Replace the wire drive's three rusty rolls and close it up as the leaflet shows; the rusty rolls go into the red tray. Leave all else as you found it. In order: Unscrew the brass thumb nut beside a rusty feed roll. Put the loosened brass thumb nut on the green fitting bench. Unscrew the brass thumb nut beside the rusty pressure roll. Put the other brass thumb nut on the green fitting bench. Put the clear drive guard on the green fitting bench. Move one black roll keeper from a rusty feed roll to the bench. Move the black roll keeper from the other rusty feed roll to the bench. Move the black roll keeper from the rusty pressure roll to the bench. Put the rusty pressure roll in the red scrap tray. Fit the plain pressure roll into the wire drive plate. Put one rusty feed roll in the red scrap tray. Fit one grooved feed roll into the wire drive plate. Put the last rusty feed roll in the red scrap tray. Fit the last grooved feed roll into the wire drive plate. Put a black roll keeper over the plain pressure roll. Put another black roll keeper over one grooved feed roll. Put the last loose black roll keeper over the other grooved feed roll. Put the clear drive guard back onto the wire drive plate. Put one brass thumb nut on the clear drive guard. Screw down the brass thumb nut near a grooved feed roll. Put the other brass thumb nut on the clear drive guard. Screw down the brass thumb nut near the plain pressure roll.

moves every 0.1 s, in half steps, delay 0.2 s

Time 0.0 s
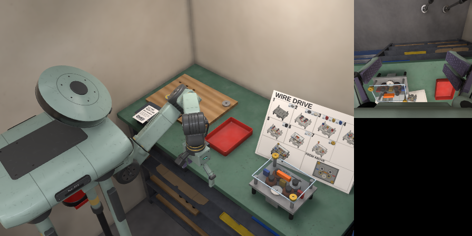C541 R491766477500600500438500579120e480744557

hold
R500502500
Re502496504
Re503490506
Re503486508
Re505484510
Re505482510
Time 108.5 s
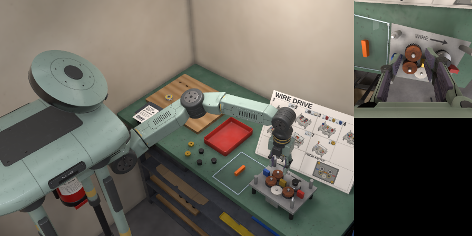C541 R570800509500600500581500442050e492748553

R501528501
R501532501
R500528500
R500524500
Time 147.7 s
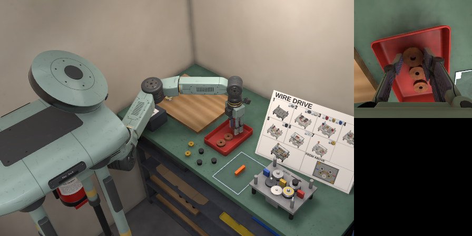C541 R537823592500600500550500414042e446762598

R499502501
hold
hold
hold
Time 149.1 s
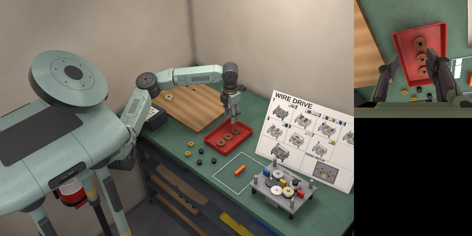C541 R530804598500600500551500414055e441753599

R421478571
R422484570
R421490569
R418494572
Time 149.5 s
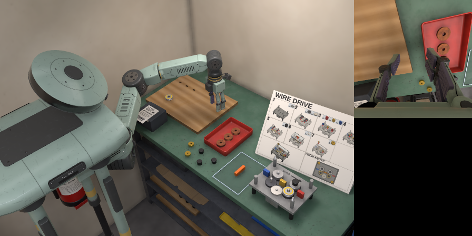C541 R515797612500600500551500414055e426751602

R420498570
R422502570
R422504570
R422508570
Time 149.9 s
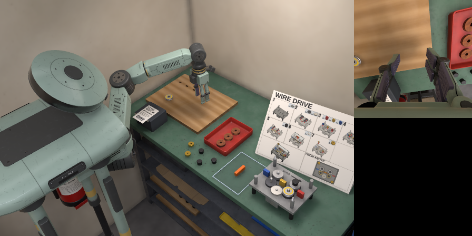C541 R497796627500600499551499414055e412751602

R420512570
R421518571
R421522571
R424530569
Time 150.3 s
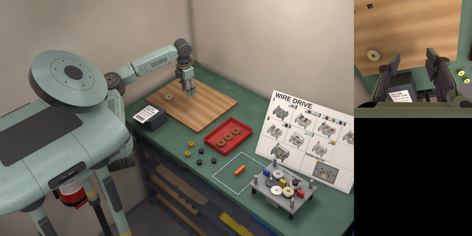C541 R481797641500600499551499414055e401752602

R428536564
R433550558
R444558549
R465558533
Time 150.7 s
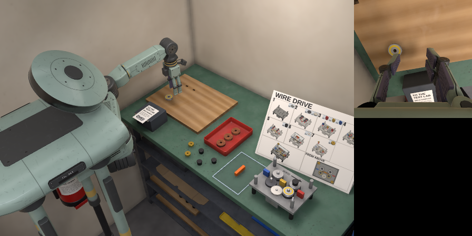C541 R464804656500600499551499414055e394756601

R484548515e489532501
R496526504
R500508500
hold
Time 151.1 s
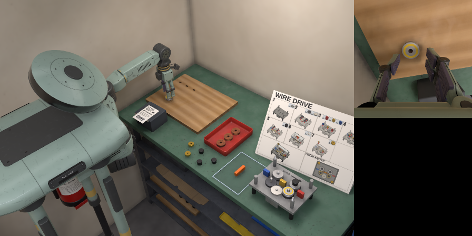C541 R456815663500600499551499414055e391763602

hold
R499510504501502499500
R498522509
R499526507
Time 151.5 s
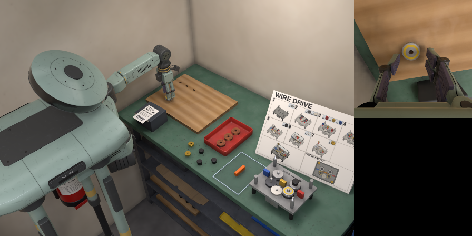C541 R456816664500600500551500414055e391764602

R501524501
R500516500
R500510500
R500504500
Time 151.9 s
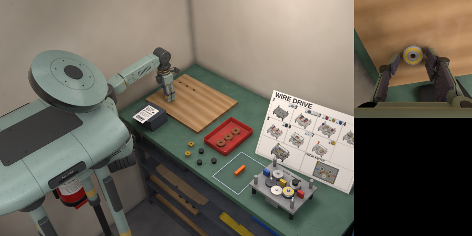C541 R456822665500600500550500414055e391767602

hold
R500500500500500500478
hold
R500498500
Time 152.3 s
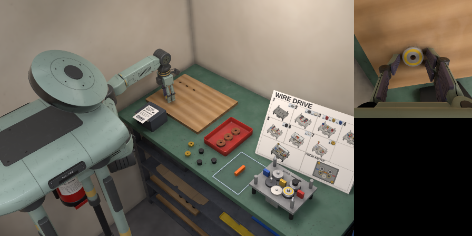C541 R456822665500600500550500414055e391767602

hold
hold
hold
hold
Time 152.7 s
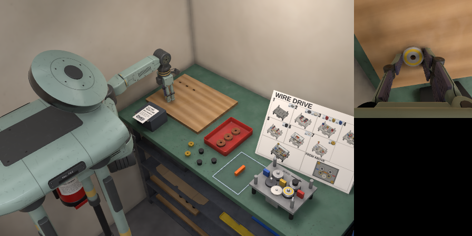C541 R456822665500600500550500414043e391767602

hold
hold
hold
R508480488
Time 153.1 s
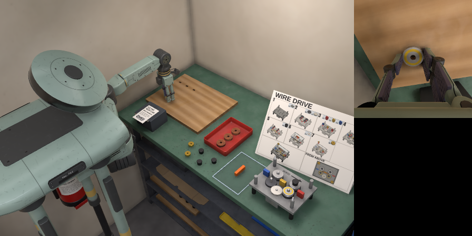C541 R456822665500600500550500414042e391767602

R519460471
R534450445
R548456424
R556462413
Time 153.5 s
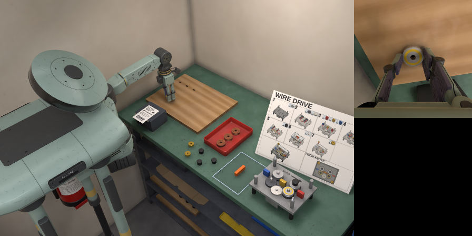C541 R458818662500600500550500414042e390765602

R558468407
R558474404497500500500
R558476407
R561478407
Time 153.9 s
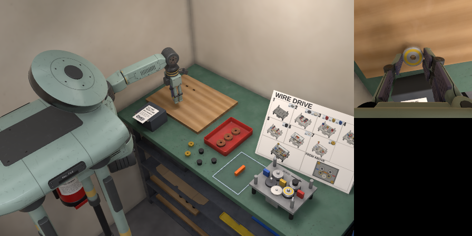C541 R469810644500600501550501414042e390760601

R559480405
R558480407
R559482405
R561484404
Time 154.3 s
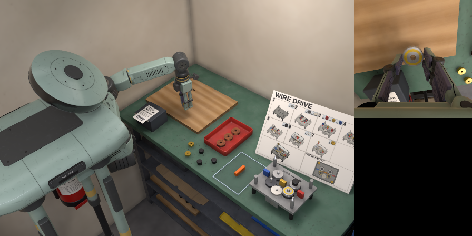C541 R481806624500600500550500414042e394756601

R560484408e553490505
R559484405
R561486404
R559488405
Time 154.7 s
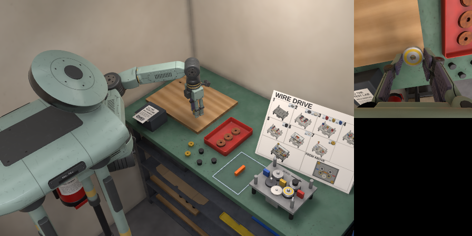C541 R494802605500600500550500414042e404752602

R559488405
R559488405
R559490405
R558490407
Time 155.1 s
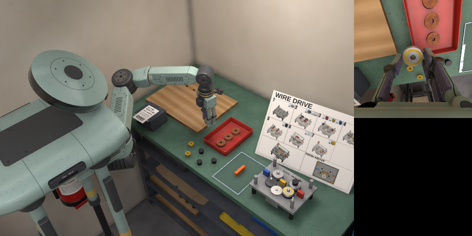C541 R507799584500600500550500414042e419749602

R558490407
R559490405
R559492405
R561492404e589498462
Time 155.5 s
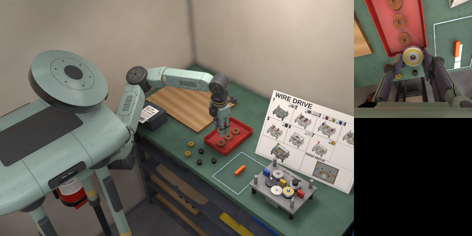C541 R519797564500600500550500414042e436745598

R559494405e589500456
R559494405e584494450
R561494404
R559496405
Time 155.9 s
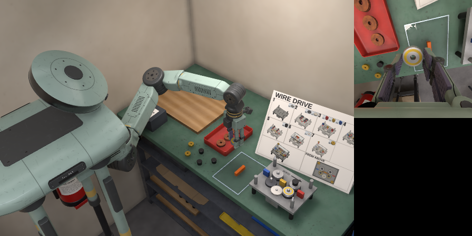C541 R532796544499600500550500414042e455743589

R559500405
R561502404
R559504405
R555508410
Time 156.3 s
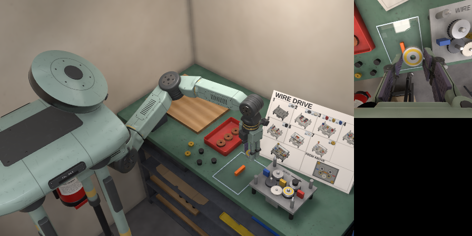C541 R545795523499600500550500414042e473742576

R552514417
R536522443
R520526469
R508518491
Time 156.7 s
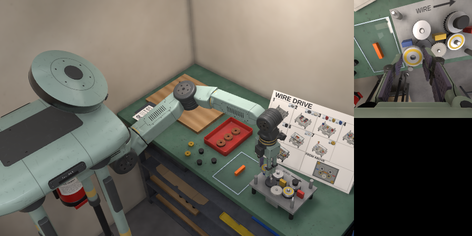C541 R558798502499600500550500414042e488744557

hold
hold
hold
R500500500
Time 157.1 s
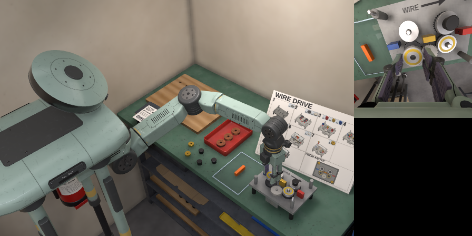C541 R560801500500600500550500414042e489746556

R501504501
R501508501
R501510501
R500510500
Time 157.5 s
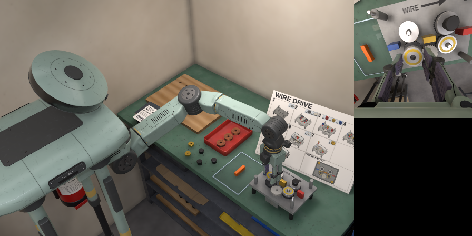C541 R560801500500600500550500414042e489746556

R500510500
R500510500
R500510500
R500508500
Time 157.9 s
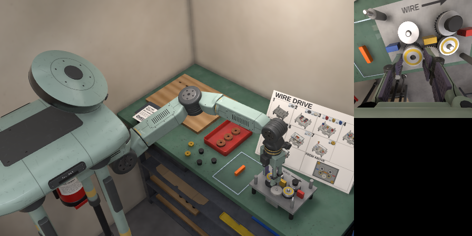C541 R560804500500600500550500414042e490747557

R500510500
R500510500
R499510499
R499508499
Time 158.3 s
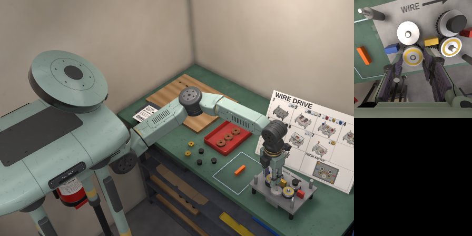C541 R560806500500600500550500414042e490748557

R500510500
R500510500500500500515
R500506500500500500508
R500502500
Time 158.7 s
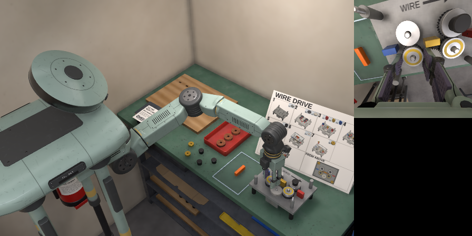C541 R560808500500600500550500414042e490749557

hold
hold
hold
R500476500
R499452501500500500489
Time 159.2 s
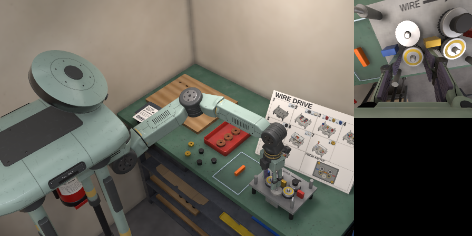C541 R560809500500600500550500414051e490749557

R492432506500498500500
R482430516500494500500
R461442540500490500500
R439464561501488501500
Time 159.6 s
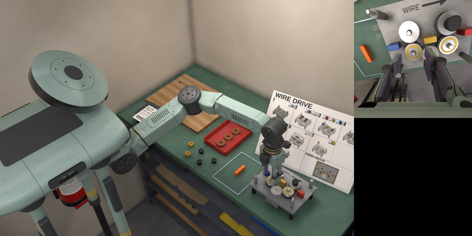C541 R559800500500600500551500414045e489745557

R427484574501488501500
R423498578499488501500
R423510578499488501500e423500578
R421516577500486503500e427524577
